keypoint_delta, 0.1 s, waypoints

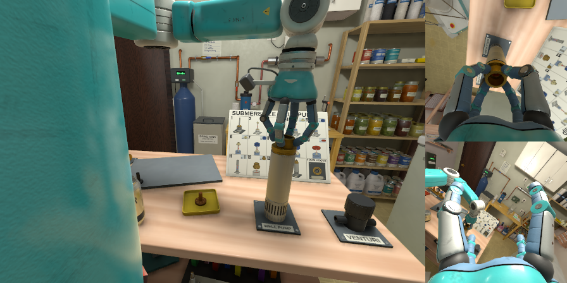R 246 -291 67, -21 7 97, 95 26 19, 126, tips 0 -73 123, 72 0 123, 0 72 123, -72 0 123. L 146 111 342, -1 100 0, -79 -1 61, 29, tips 0 20 123, 21 0 123, 0 -22 123, -22 0 123. Base. Head 60 19. Camera 307, 0 33 95, 100 0 0

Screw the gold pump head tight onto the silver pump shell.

R500500499499500501499499501 L500499500522500500477499498t500481490i472500482m498529483r525500486 B500500500 E498500
